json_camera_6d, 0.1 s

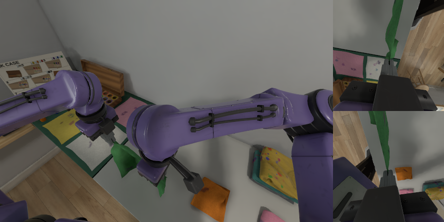R -17 174 350, 0 70 72, 52 -61 60, 2. L -195 97 425, 0 70 72, -52 61 -60, 2. Base. Head 6 46. Camera 1454, 0 -70 -72
{"right": {"position": [-0.017, 0.174, 0.350], "rotation": [-0.852, -0.376, 0.363, 0.523, -0.609, 0.596], "gripper": 0.002}, "left": {"position": [-0.195, 0.097, 0.425], "rotation": [0.854, 0.373, -0.364, -0.521, 0.612, -0.595], "gripper": 0.002}, "base": [0.000, 0.000, 0.000], "head": [0.100, 0.799]}

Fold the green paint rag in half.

{"right": {"position": [-0.017, 0.174, 0.349], "rotation": [-0.852, -0.376, 0.365, 0.524, -0.609, 0.596], "gripper": 0.000}, "left": {"position": [-0.195, 0.097, 0.425], "rotation": [0.854, 0.373, -0.362, -0.520, 0.612, -0.596], "gripper": 0.000}, "base": [0.000, 0.000, 0.000], "head": [0.101, 0.799]}
